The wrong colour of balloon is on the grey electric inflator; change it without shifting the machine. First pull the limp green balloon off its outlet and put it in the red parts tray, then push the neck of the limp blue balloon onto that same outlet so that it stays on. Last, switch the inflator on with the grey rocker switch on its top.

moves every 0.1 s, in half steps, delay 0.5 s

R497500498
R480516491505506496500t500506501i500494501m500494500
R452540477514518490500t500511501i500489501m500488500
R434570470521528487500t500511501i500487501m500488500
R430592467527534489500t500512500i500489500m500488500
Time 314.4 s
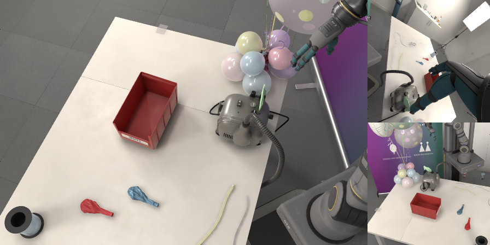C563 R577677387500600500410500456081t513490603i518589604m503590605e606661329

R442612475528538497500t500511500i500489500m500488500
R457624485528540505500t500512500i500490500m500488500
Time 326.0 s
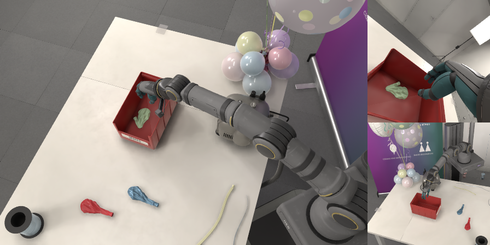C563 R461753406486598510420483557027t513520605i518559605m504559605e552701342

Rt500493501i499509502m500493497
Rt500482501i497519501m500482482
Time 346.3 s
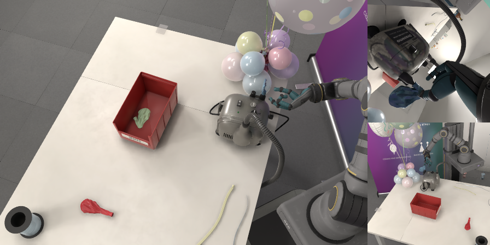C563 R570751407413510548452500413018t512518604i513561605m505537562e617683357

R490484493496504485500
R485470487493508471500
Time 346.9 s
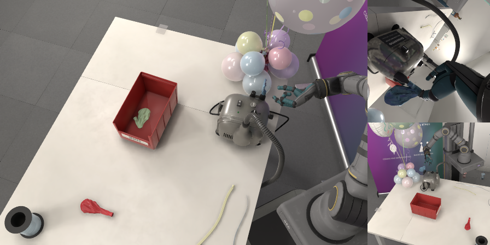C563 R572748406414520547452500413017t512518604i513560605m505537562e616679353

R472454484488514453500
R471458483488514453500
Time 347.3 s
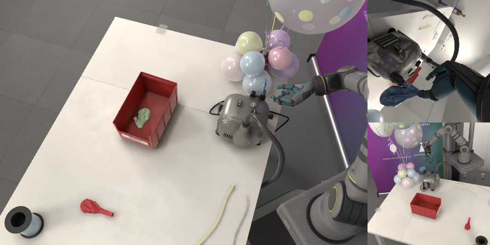C563 R570743404422536551447505415017t512518604i513560605m505537562e611670345

R445500499488514453500
R436514505488514453500
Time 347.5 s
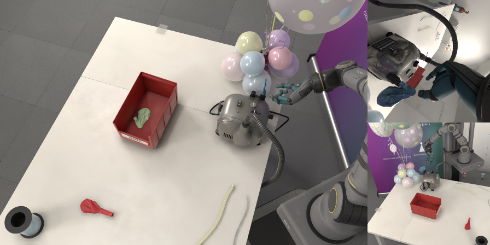C563 R568741403427545552446508416017t512518604i513560605m505537562e608665339

R426528510490514454500
R416540513490514454500
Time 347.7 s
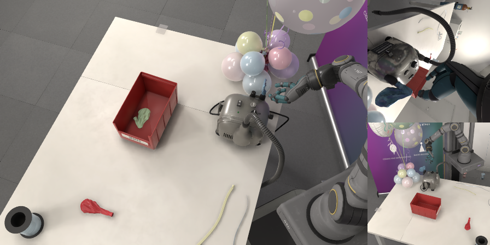C563 R566737401438558553444513419017t512518604i513560605m505537562e605662333

R411550517490514454500
R414556517491514456500
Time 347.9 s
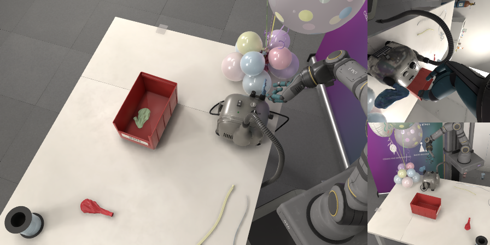C563 R563735401447567553443518420017t512518604i513560605m505537562e603660329

R436562512494512467500
R461566505e471526539
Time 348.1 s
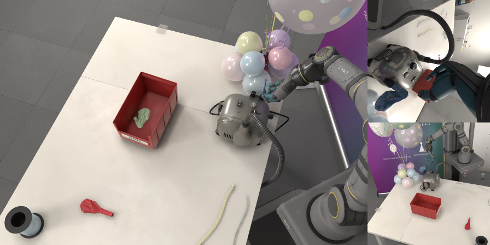C563 R559736401458575552442522421017t512518604i513560605m505537562e601660328

R483554500
R494538498
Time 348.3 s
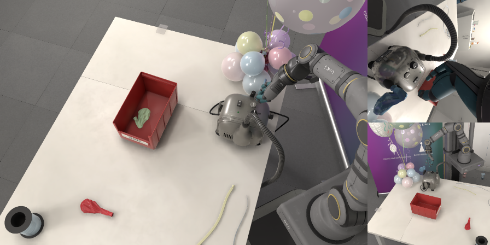C563 R554739402470581551443527423017t512518604i513560605m505537562e598661330

R498524499500500500500
R498518499
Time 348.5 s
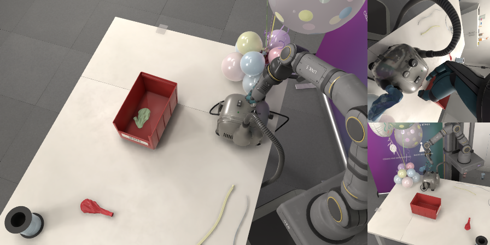C563 R547744403482585549444532424017t512518604i513560605m505537562e594663334

hold
R498504499
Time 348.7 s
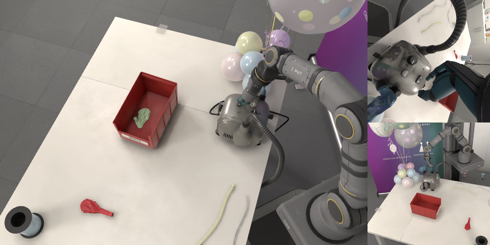C563 R544748404489587548444535425017t512518604i513560605m505537562e590666338

R500484500i499501500
R498462499
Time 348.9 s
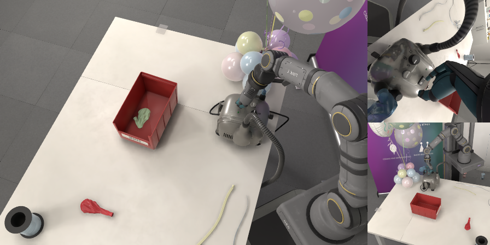C563 R543752404491587548444535425017t512518604i513560605m505537562e590667340

R492438497
R486424495
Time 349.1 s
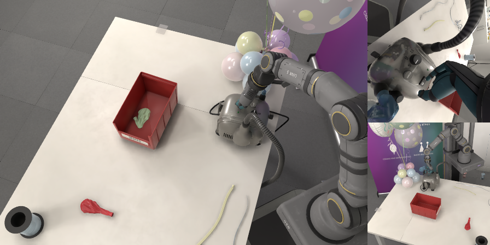C563 R543754404491587548444535425017t512518604i513560605m505537562e590667340

R476412493
R468412493
